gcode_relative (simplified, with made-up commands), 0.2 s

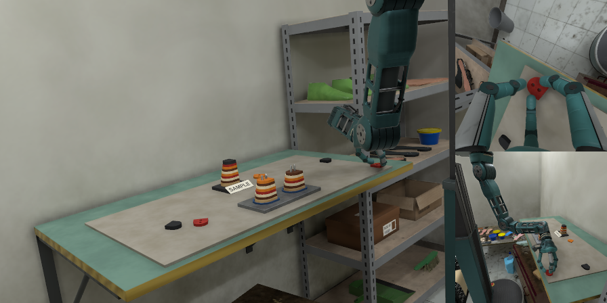R 375 -383 42, -5 -49 -87, 9 86 -49, 31, tips 0 -19 150, 23 13 153, -23 13 153. Base. Camera -428 905 409, 77 -61 -20, -64 -76 -11

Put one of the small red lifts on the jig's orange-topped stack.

G91 G1 X18.3 Y20.4 Z30.2 A1.9 B-2.1 C2.2 S15.8
